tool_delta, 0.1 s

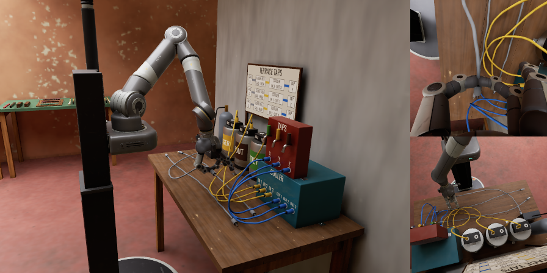R 35 526 1253, 13 99 9, 88 -15 44, 0, tips 0 -12 157, 30 95 177, 0 7 160, -30 94 176. Base. Camera 696, 0 28 96, 100 -2 0

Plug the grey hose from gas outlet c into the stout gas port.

R527539460495516507500t500516490i500500500m500474481r500500500 B500500500
